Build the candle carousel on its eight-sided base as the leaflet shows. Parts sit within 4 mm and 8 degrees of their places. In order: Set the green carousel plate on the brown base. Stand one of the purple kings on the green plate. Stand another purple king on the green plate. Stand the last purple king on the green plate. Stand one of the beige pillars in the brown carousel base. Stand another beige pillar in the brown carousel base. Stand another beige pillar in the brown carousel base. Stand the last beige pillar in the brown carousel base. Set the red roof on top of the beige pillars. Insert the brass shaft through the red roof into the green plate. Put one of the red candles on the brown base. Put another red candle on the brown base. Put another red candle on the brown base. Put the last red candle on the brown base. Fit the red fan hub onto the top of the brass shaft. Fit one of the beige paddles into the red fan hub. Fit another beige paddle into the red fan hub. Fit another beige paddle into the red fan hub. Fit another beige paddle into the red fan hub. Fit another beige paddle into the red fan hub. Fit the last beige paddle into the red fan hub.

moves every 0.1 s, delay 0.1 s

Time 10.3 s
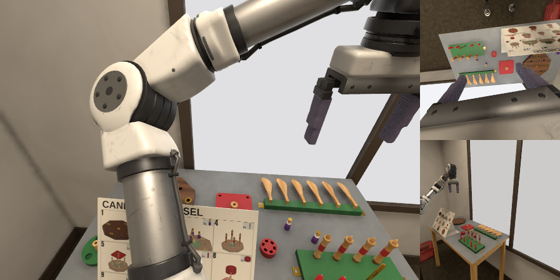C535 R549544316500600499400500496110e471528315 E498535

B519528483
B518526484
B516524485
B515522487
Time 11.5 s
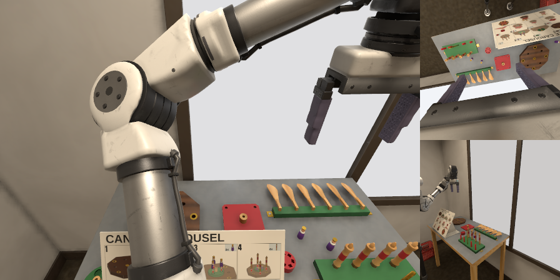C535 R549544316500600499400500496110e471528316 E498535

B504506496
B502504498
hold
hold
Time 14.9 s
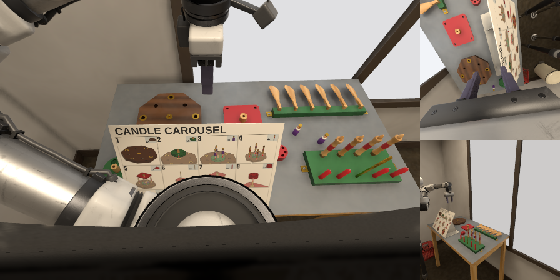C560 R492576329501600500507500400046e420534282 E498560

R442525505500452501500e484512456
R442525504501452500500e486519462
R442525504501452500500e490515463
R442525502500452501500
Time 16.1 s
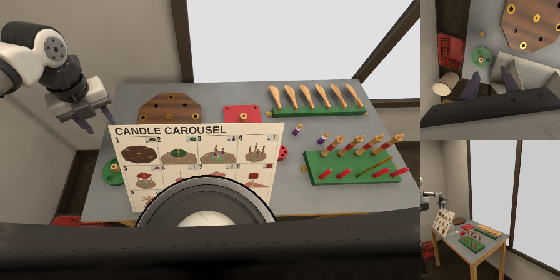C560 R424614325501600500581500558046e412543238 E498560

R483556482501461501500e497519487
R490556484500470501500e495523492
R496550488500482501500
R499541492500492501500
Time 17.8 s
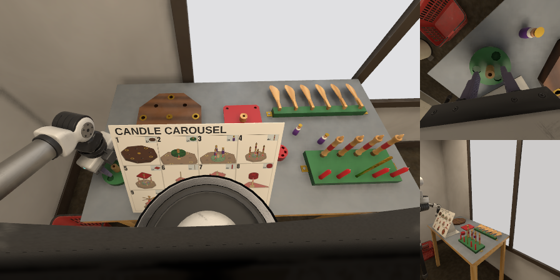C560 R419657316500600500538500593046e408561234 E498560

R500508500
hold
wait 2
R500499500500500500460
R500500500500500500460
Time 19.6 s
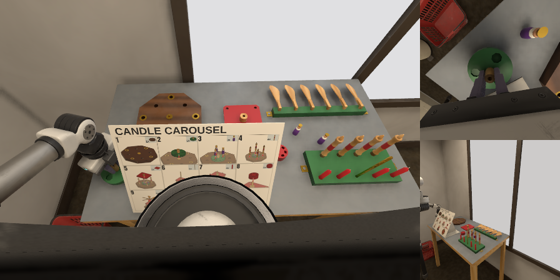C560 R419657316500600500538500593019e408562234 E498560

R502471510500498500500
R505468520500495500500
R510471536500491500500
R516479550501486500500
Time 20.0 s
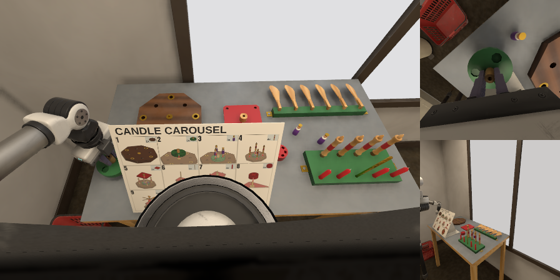C560 R419645320500600500535500594019e409555236 E498560

R524490557501484500500
R531499557501483500500e498508559
R538505554501483500500
R543507550501483500500
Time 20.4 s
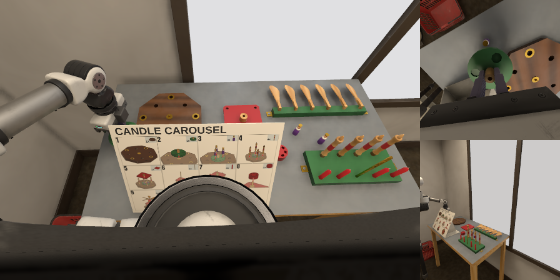C560 R429640342500600500513500599019e407555258 E498560

R546507544501484500500
R546506539501485500500
R540507532500490500500
R532508526500495500500
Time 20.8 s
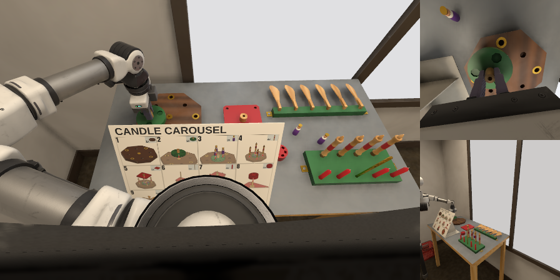C560 R445643359500600500493500600019e411558282 E498560

R520510518501498500500
R510510511501499500500
R503506505
hold
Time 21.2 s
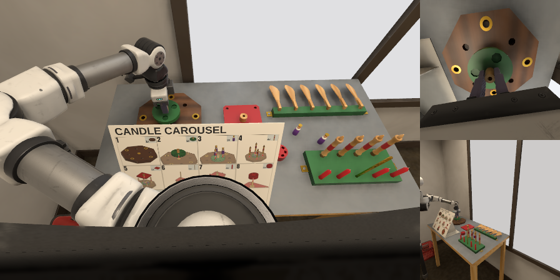C560 R457647368500600500485500599019e415561293 E498560

hold
hold
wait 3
R501504499
R503508498
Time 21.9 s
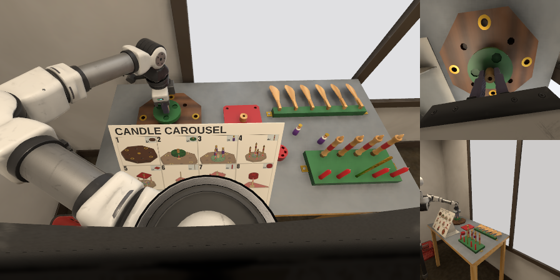C560 R457648369500600500485500599019e415562293 E498560

R502509499
R500507500
R499507500
R500507499
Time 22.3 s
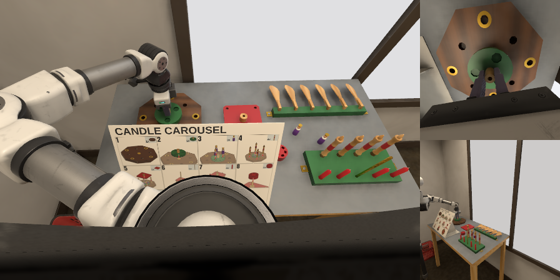C560 R458651369500600500485500599019e415563294 E498560

R500505500
R500502500
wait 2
R500501500500500500515
hold
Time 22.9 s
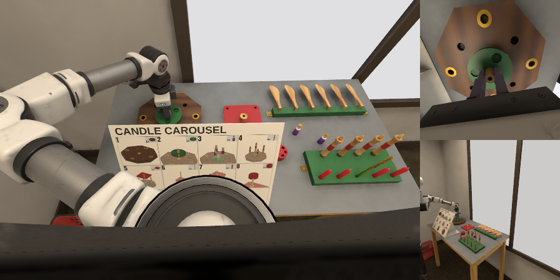C560 R458653369500600500485500599019e415564294 E498560

hold
hold
hold
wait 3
R500490500
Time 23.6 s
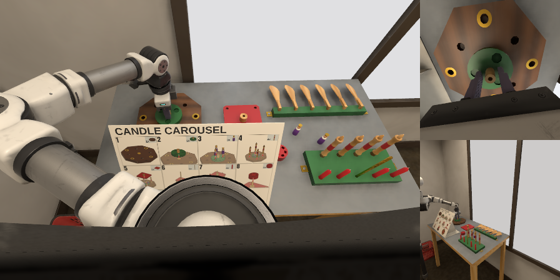C560 R458653369500600500485500599034e416564294 E498560

R499481499
R495477496
R487480492
R472484484
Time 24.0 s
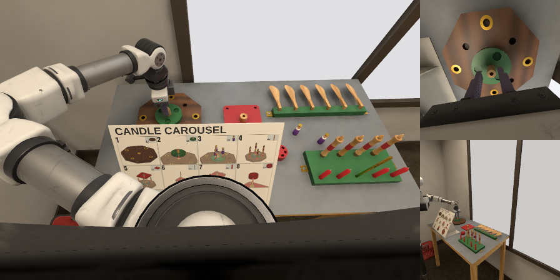C560 R456646368500600500485500599034e415561292 E498560

R457490476499500500508
R447499469499497500500
R445507467500495500500e486504453
R445508466500494500500
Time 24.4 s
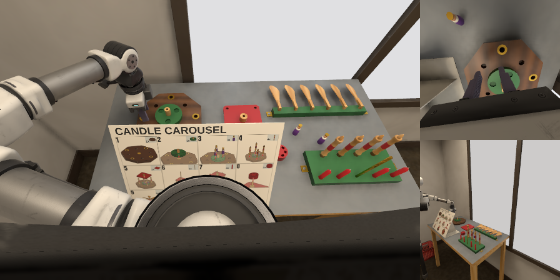C560 R438643358500600500482500598042e410557279 E498560

R448506467500495500500
R455504472
R464504477500498500500
R475505484
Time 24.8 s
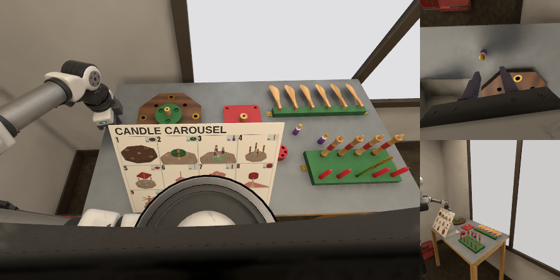C560 R418645345500600500477500597042e407559261 E498560

R485507490
R493505496
hold
R500500500
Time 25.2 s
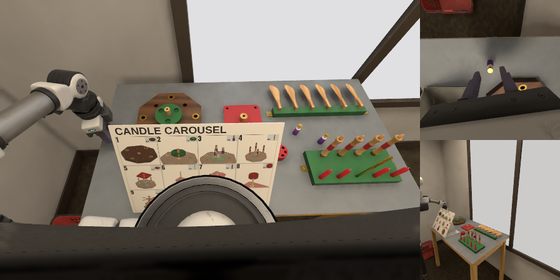C560 R412648342501600500476500597042e406560255 E498560

hold
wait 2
R502510500
R503520501
R502528501
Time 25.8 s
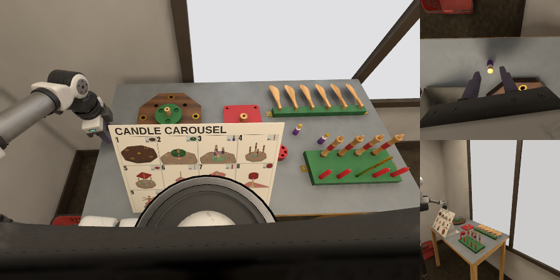C560 R413649342500600500476500597042e406560256 E498560

R500529500
R500526500
R500520500
R500511500
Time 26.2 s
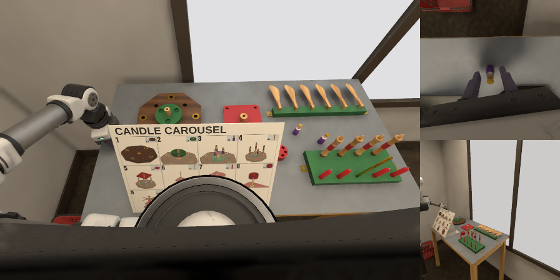C560 R413660342500600500476500597042e405566258 E498560

R500504500
hold
hold
R500500500500500500460
R500500500500500500460
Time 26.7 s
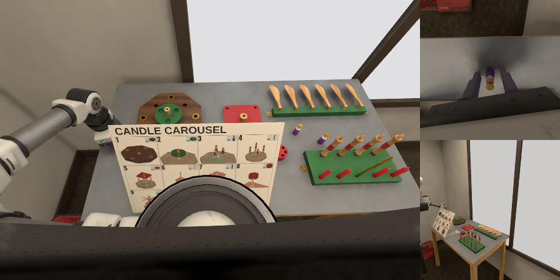C560 R413663342500600500476500597042e405568259 E498560

R500500500500500500460
R500500500500500500461
hold
hold
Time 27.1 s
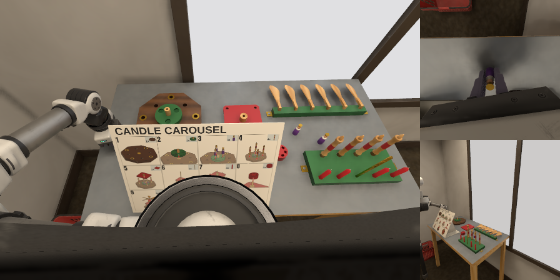C560 R413663342500600500476500597018e405568259 E498560

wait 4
R502491501
R506481503
R517471511
R528467521
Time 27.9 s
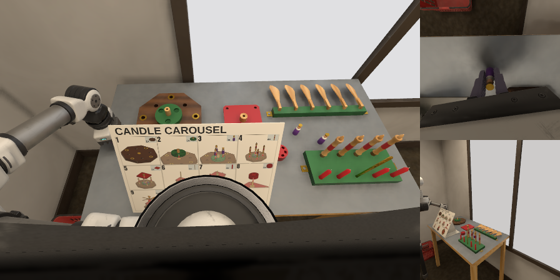C560 R414660342500600500476500597018e406566258 E498560

R537468529499497500500
R543470533500493500500
R548474535500491500500e509491539
R550478535500491500500
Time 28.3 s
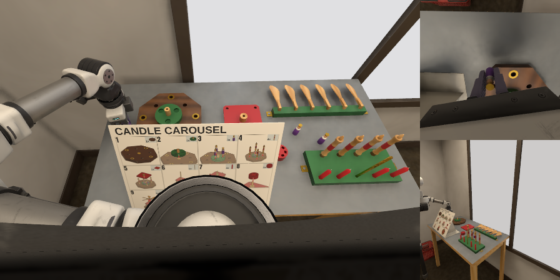C560 R426648351500600500473500596018e408559269 E498560

R551484535500491500500
R552489534501491500500
R550498530501494500500
R545507525
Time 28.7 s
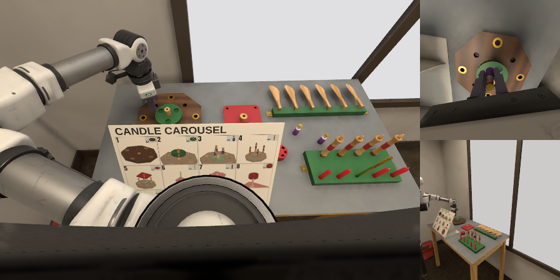C560 R449639367500600500459500591018e414557288 E498560

R533519515500499499500
R521525507
R510523500
R503517498
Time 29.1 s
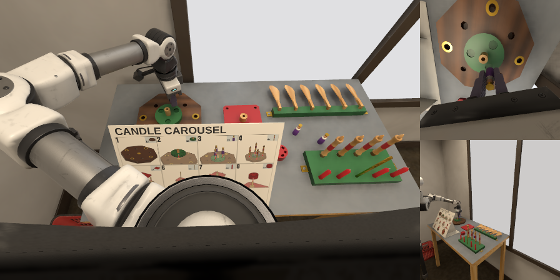C560 R464646374500600499456501590018e419560300 E498560

R500509498
hold
hold
hold
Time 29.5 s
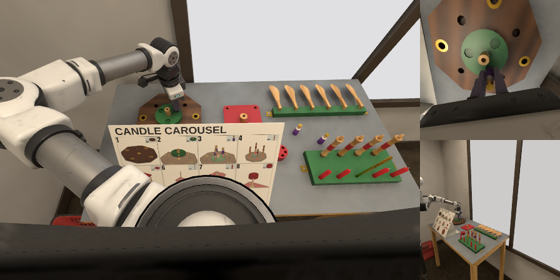C560 R465650373500600500457500590018e419563301 E498560

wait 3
R499503500
R499507500
R499509500
R500507500
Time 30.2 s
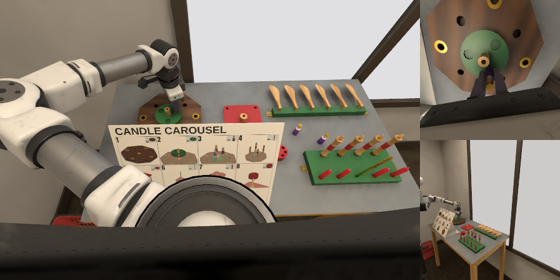C560 R465652373500600500457501590018e419563301 E498560

R500504500
hold
hold
R500500500
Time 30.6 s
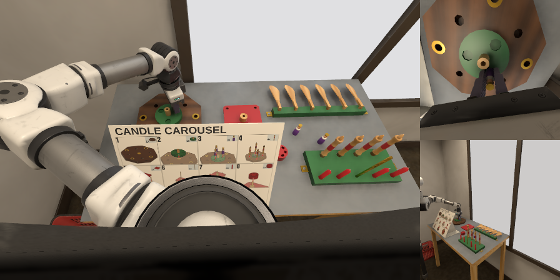C560 R465654373500600500457501590018e419564301 E498560

R500500500500500500513
hold
hold
hold
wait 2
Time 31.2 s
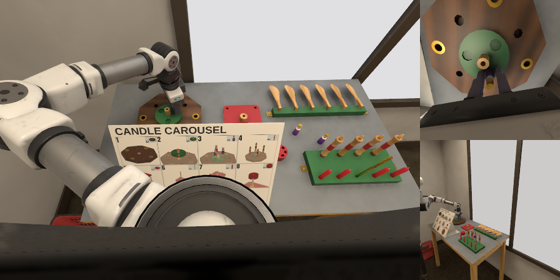C560 R465654373500600500457501590031e419565301 E498560

hold
hold
R500490500
R501480500
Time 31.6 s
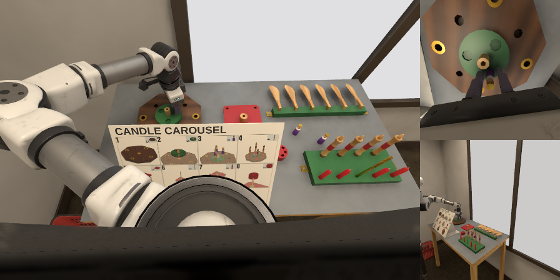C560 R465653373500600500457501590031e419565301 E498560

R502473500
R506471500
R519474503
R534480504500501500500e511491514
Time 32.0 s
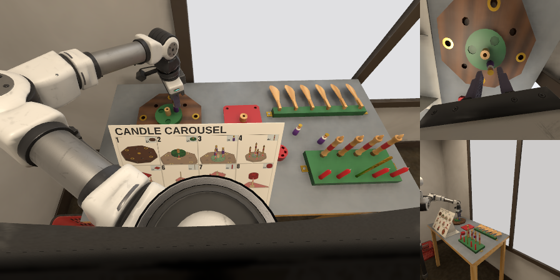C560 R466642374500600500456500590031e419559300 E498560

R550489503500506500500e517499524
R560498500500512500511
R565504495500518500500
R566507491500522500500
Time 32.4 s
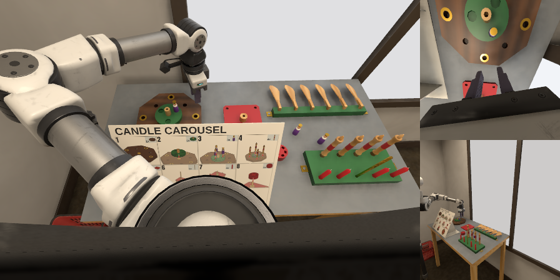C560 R488638374500600500467500595031e426557309 E498560

R566508488500524500500
R565508486500524500500
R564507484500524500500
R564506484500524500500
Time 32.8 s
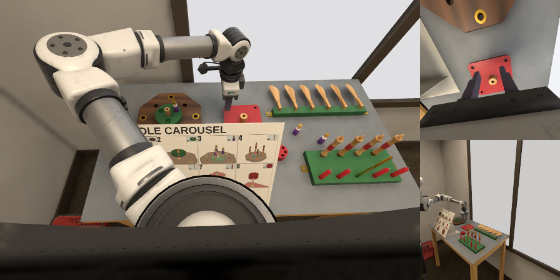C560 R515641369500600500501500600042e439559322 E498560

R565505483500524500500
R565504483500524500500
R565502484500524499500
R565502486500523499500
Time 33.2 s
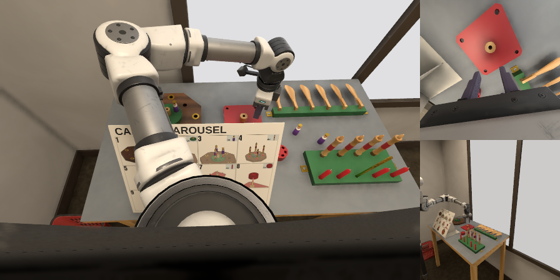C560 R542643361499600500536500593042e456561334 E498560

R564502488500518499500
R561502490500511500500
R552503492500505500500
R541505494
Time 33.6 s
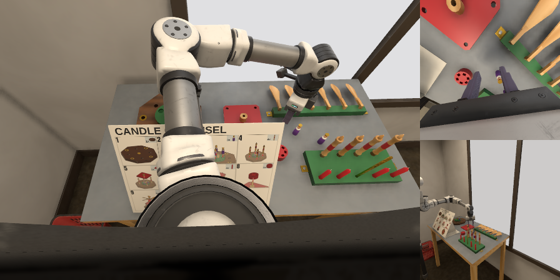C560 R568644356499600500556501583042e479564341 E498560

R527508496
R515508497
R506506499
hold
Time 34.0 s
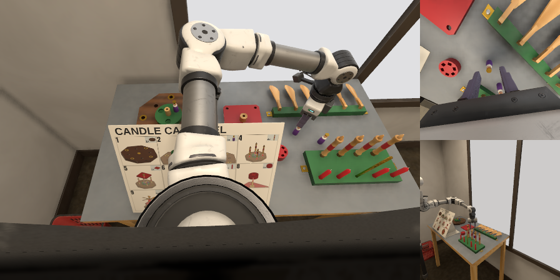C560 R578647355499600500556501583042e491567343 E498560

hold
hold
hold
R500510498e497508500
R499520497
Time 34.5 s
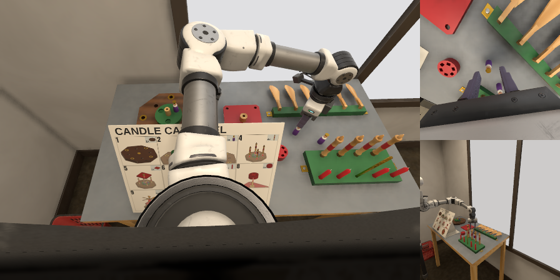C560 R578648355500600500556500583042e491567343 E498560

R499527497
R500528499
R500527500
R500521501
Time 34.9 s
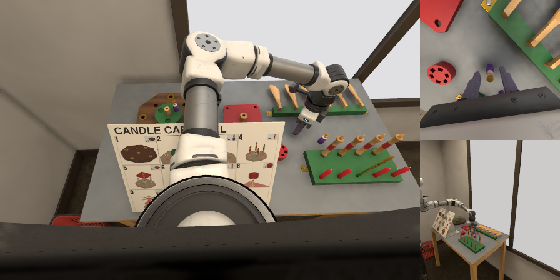C560 R578659353499600500556501583042e492572343 E498560

R500512500
hold
hold
hold
R500499500500500500460
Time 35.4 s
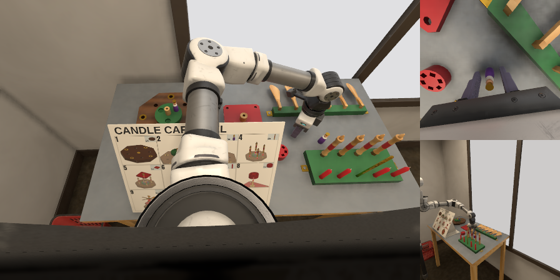C560 R578663354500600500556501583042e493575343 E498560

R500499500500500500460
R500500500500500500460
hold
R500500500500500500466
hold
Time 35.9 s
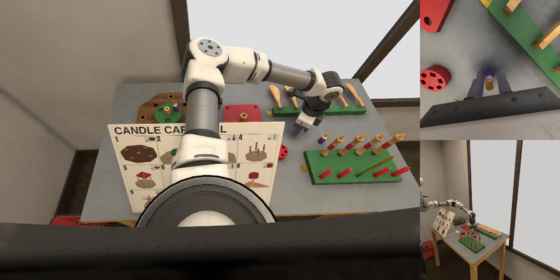C560 R578663354500600500556501583020e493575343 E498560

hold
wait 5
R495494501
R487488501
R472485502
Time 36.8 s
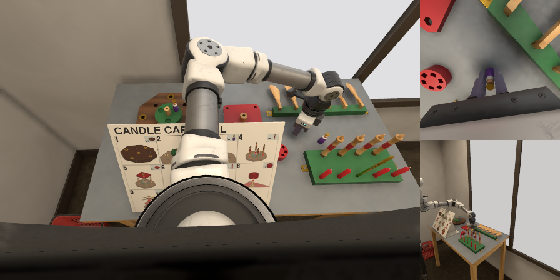C560 R577662354500600500556501583018e492575343 E498560

R458486503
R446486506
R440486507
R437486508
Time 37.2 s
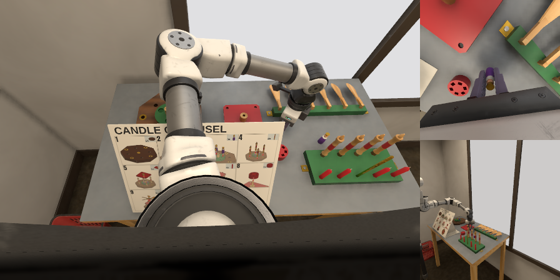C560 R562655355500600500556500583018e476569341 E498560

R437486509
R438485510
R438485510
R438484510
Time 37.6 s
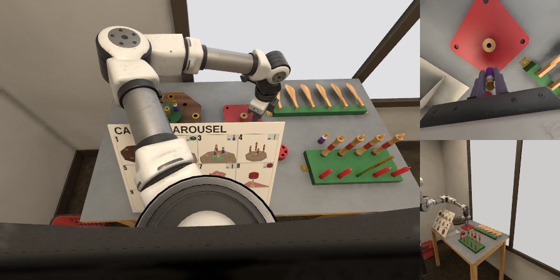C560 R536649359501600500556500583018e453563332 E498560

R438483511
R439482512
R439482512
R439482511499500501500e470493468
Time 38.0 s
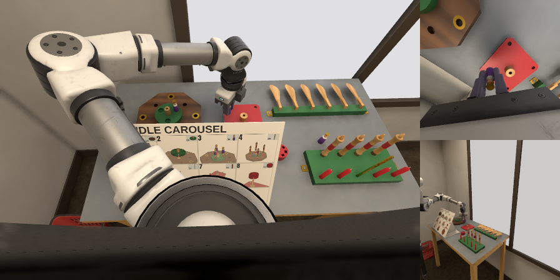C560 R510642364501600500556499583018e435557319 E498560

R439483511
R439484511
R438486510
R437491508
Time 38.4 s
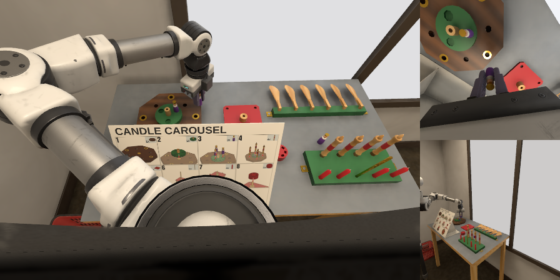C560 R484636369500600500556500583018e424555305 E498560

R438498507
R444511505
R453523504
R468531503
